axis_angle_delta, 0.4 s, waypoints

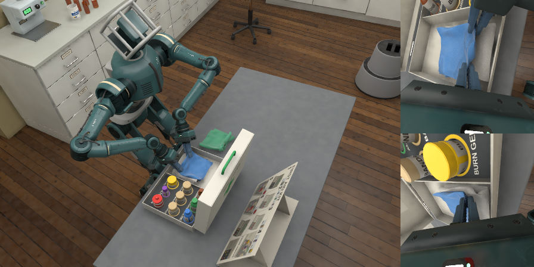R 426 -281 38, 53 13 -84, -84 -3 -53, 6. L 423 -188 38, 47 -48 -74, -85 -1 -53, 5. Base. Camera 1072 -1016 1343, -38 55 -74, 87 49 -8

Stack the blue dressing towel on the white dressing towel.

right position: -0.2 -0.1 -0.1; rotation: -0.71 0.00 -0.71 0.7; gripper: 0.7
left position: -0.2 0.0 -0.1; rotation: 0.85 -0.37 0.37 0.2; gripper: 0.0
base: 0.0 0.0 0.0
